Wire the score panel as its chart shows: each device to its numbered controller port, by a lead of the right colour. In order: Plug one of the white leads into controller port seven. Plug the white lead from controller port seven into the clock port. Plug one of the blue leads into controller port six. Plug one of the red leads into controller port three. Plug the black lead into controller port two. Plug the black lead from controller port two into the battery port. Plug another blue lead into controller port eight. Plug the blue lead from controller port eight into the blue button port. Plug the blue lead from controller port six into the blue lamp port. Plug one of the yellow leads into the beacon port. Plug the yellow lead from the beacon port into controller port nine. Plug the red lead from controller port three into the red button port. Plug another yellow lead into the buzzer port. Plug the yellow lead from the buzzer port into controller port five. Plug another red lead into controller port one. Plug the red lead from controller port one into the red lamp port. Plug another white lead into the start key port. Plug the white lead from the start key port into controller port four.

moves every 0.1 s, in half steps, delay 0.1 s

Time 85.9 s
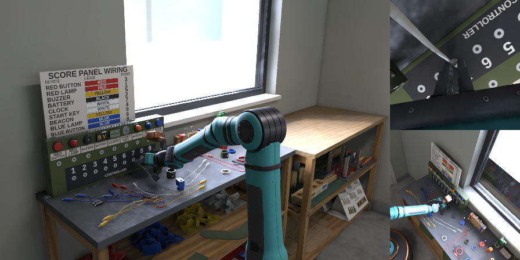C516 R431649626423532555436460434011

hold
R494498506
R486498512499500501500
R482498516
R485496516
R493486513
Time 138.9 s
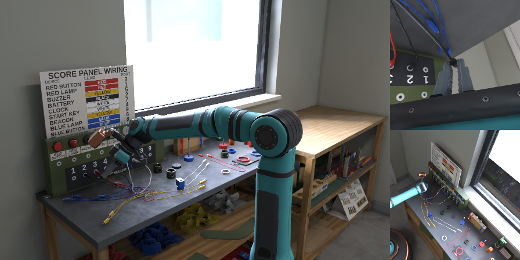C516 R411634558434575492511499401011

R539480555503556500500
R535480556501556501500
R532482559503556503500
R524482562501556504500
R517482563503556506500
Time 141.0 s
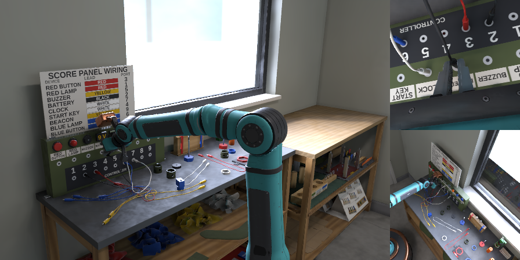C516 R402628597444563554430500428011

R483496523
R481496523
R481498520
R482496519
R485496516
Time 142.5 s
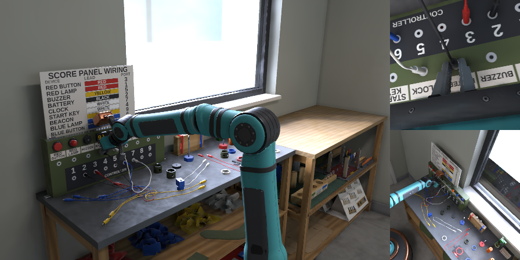C516 R399627601444563554431500428024

hold
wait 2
R517490483
R533482466
R557470438501496501500
R574464415501492501500
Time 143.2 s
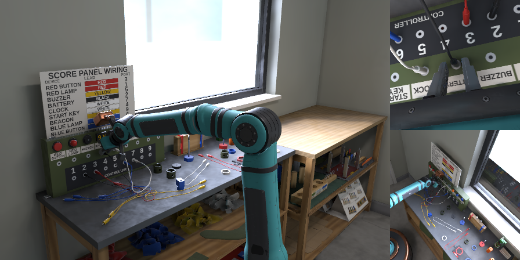C516 R401626599444563554431500428025

R583468397501486501500
R580474386501480501500
R555490375501470501500
R522508368503464503500
R478528370501458504500
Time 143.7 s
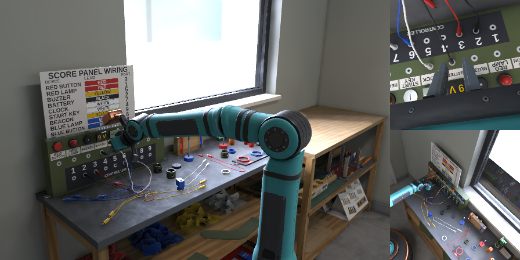C516 R414622579438562548439500421025

R443546381501456504500
R418564404501456504500
R403578431501458504500
R399590463500462506500
R402594489500468506500
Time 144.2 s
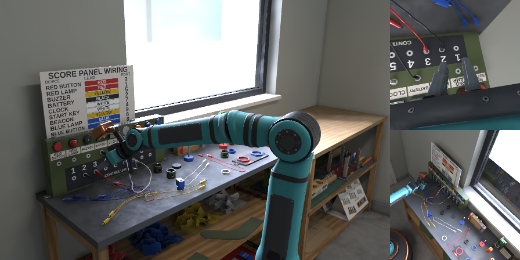C516 R403632560426559531462501407025

R411592511500474506500
R423584522500478503500
R441566524500484503500
R461546520
R478524512
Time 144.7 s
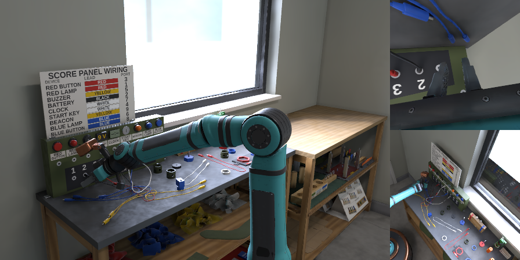C516 R388647562421558519477500403025

R492510506
hold
hold
hold
hold
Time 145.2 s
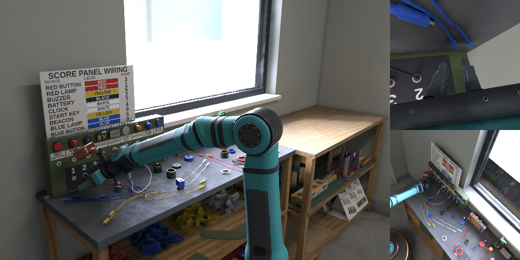C516 R385650563420557518479500402025

R487508502500502500497
R473520505500504500500
R465540505500506500500
R468554505
R480552503
R492542503
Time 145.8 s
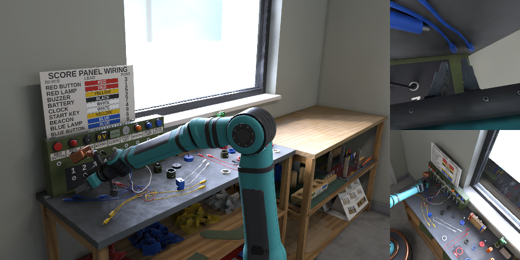C516 R380656564421557519476500403022

R499522501
R501510501
hold
R500500500500500500478
hold
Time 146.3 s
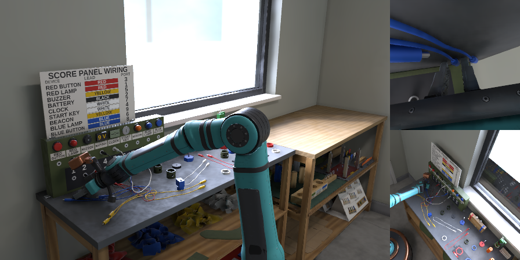C516 R379661564421557520476500403022

hold
hold
hold
hold
R510474498500502500500
R518450495
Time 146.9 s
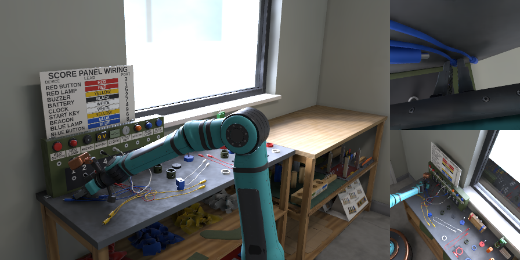C516 R379661564421557520476500403010

R537416488499504499500
R553390482497506494500
R569376478496510493500
R582372476496512490500
R595378483496514490500
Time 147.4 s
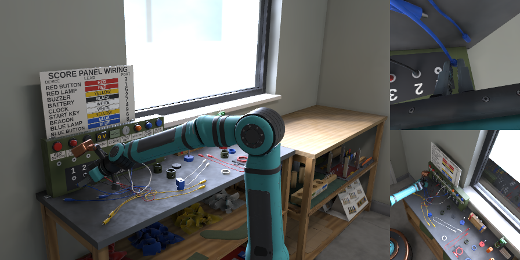C516 R388643561423560522472499404010

R605384493494516492500
R616398515494518494500
R624414536494520497500
R625434558497520500500
R623450575497520503500
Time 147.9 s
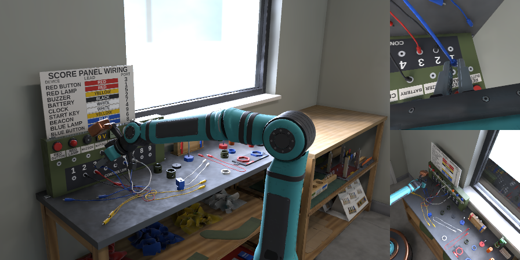C516 R406626563427563527463497407010

R616466585499520504500
R610478590500518506500
R603486592500518506500
R599492593502516507500
R596498596502516507500
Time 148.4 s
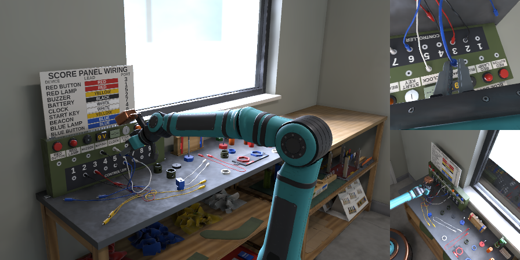C516 R427620578429561534453494412010

R593504599503516508500
R589510603504518510500
R587518609504518510500
R580530616507520513500
R571542622507522515500
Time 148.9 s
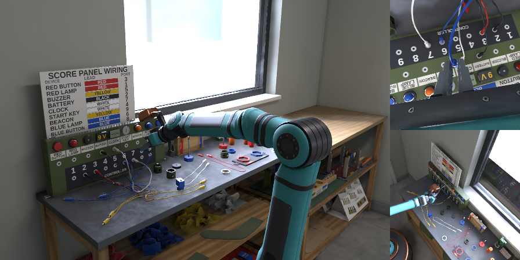C516 R445622599429556543443492418010

R551560622510522518500
R530576616510520518500
R506582600513518518500
R487584585513516515500
R474580573512514514500
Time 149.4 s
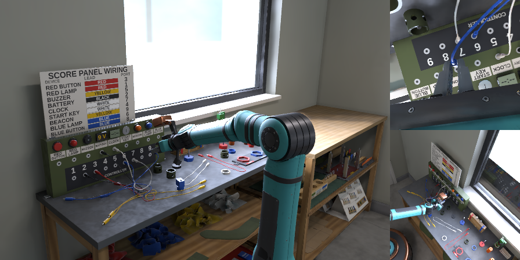C516 R450633618429546554436490424010

R466574567510512513500
R459568566509510511500
R454556567509508508500
R458540557507506507500
R465522544
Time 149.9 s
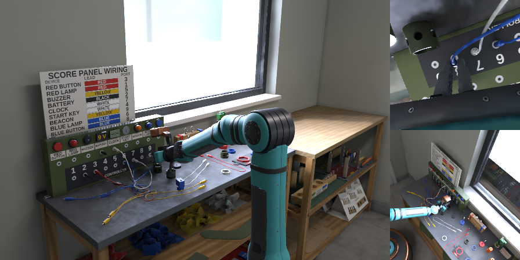C516 R443648633430537561431490428010

hold
R489502511
hold
hold
hold
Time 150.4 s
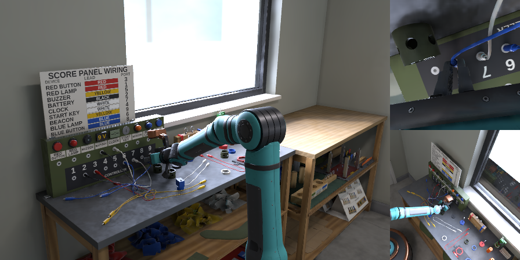C516 R440649636430535562431490429010

hold
hold
hold
hold
R499498499
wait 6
R497496503
R492496509
R487496510
R486494512
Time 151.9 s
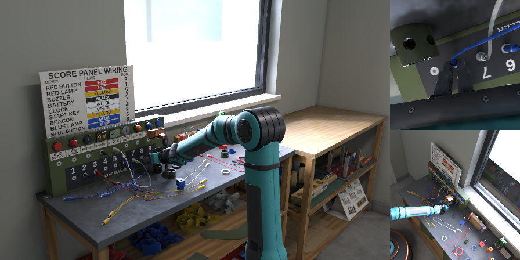C516 R439649637430535562431490428010

R492484509
R496474507
R499472504
R497476506
R494488506
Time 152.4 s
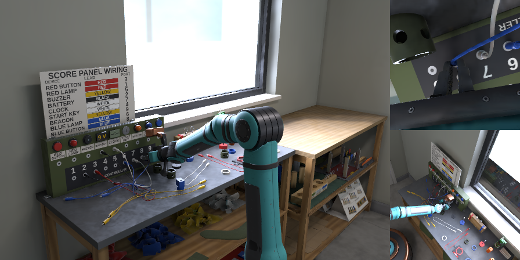C516 R438647638430536562431489428011

R490498510
R486502512
R485502513
R485502513
R489500511
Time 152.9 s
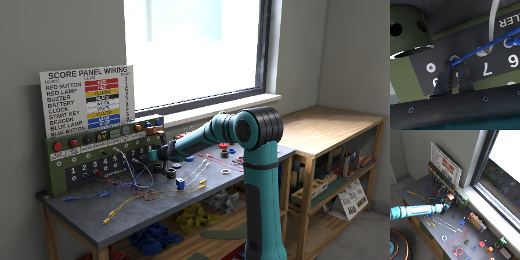C516 R437647639430535562431490428011

R497498503
R501498499
R503498497
hold
hold
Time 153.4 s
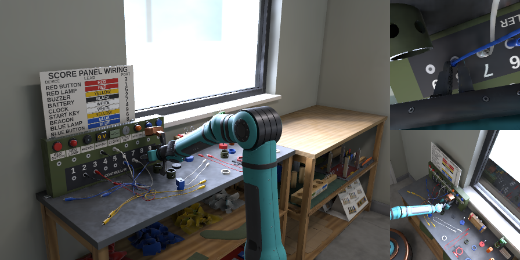C516 R436647639430535562431490428011

hold
R503498497500500500514
hold
hold
hold
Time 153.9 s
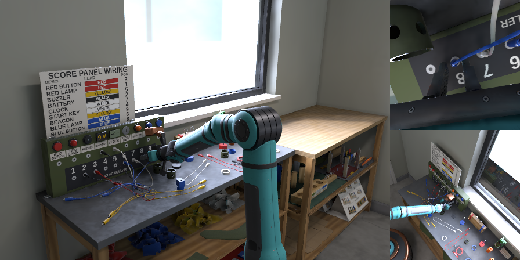C516 R436647639430535562431490428025

hold
hold
R514486483
R529474464500498500500
R547450437499492499500
R558430414500486497500
